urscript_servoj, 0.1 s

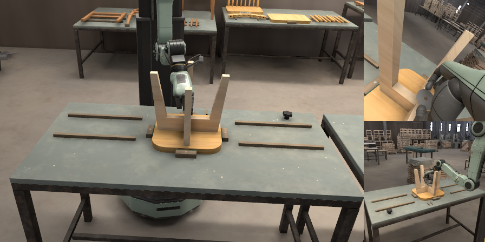R joints -1 -2 118 3 -78 10, 552 49 113, 1 15 -99, 100 -10 0, 26, tips 22 25 129, 22 86 131, 8 54 76, -13 51 68. Torso joints 697. Base. Camera 1761 -193 753, -86 15 -49, 16 99 2
servoj([-0.0230, -0.0415, 2.0639, 0.0449, -1.3650, 0.1750])
rq_move(198)
set_thumb([0.022, 0.025, 0.129])
set_index([0.022, 0.086, 0.131])
set_middle([0.008, 0.054, 0.076])
set_ring([-0.013, 0.051, 0.068])
set_torso([0.697])
set_base([0.000, 0.000, 0.0000])

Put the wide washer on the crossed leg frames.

servoj([-0.0198, -0.0466, 2.0567, 0.0469, -1.3528, 0.1714])
rq_move(231)
set_thumb([0.022, 0.030, 0.127])
set_index([0.023, 0.078, 0.129])
set_middle([0.008, 0.054, 0.077])
set_base([0.000, 0.000, 0.0002])
